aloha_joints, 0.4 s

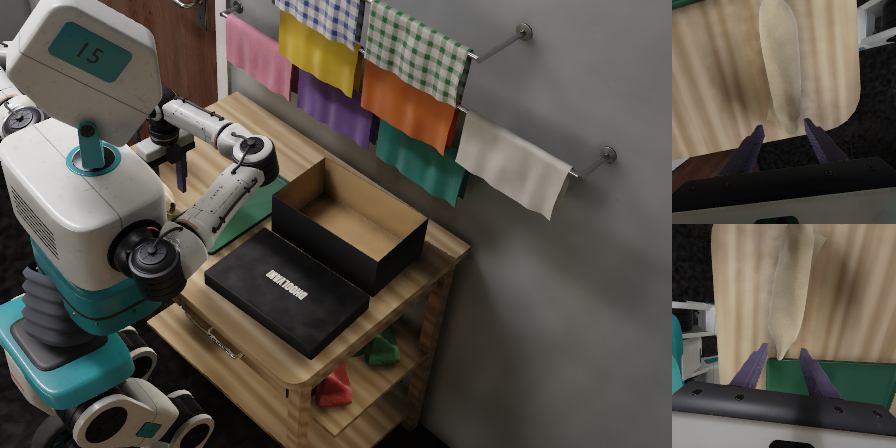R joints 99 -14 -94 86 99 -85 7, 313 152 60, 0 0 -100, 100 3 0, 58. L joints 108 88 -104 130 93 -92 -46, 315 367 60, 0 0 -100, -100 -4 0, 74. Torso joints 278. Base. Camera -470 -1209 1480, 50 51 -70, 75 -65 7
[1.879, 1.542, -1.823, 2.268, 1.615, -1.614, -0.808, 0.58, 1.721, -0.251, -1.645, 1.494, 1.728, -1.475, 0.129, 0.46, 0.278, 0.000, 0.000, 0.000]

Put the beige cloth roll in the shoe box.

[1.799, 1.543, -1.870, 2.272, 1.529, -1.517, -0.804, 0.58, 1.663, -0.255, -1.704, 1.502, 1.667, -1.422, 0.141, 0.46, 0.279, 0.000, 0.000, 0.000]
